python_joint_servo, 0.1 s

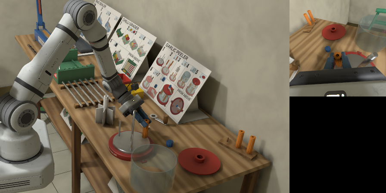R joints -29 37 120 -85 53 -29, 575 79 110, 53 -62 -58, -76 -65 0, 22. Torso joints 498. Camera 57 -1136 933, 34 82 -47, 94 -33 9
arm.servo_j([-0.499, 0.646, 2.088, -1.477, 0.929, -0.510])
arm.gripper.move(0.022)
torso.move(0.498)

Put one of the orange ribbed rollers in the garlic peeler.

arm.servo_j([-0.500, 0.661, 2.084, -1.483, 0.932, -0.499])
arm.gripper.move(0.000)
